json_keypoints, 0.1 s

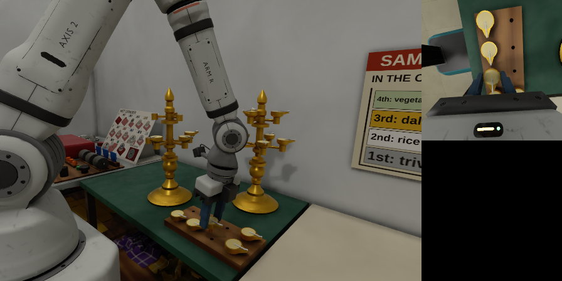R 381 -139 71, 1 20 -98, 99 -11 -1, 39. Camera -26 -438 369, 78 59 -20, 61 -79 3
{"arm": {"points": [379.6, -163.0, 188.6, 352.2, -136.2, 71.2, 410.4, -142.5, 70.7]}}

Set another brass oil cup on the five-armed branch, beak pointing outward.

{"arm": {"points": [377.2, -138.7, 232.4, 361.1, -108.7, 115.0, 406.0, -123.0, 114.6]}}
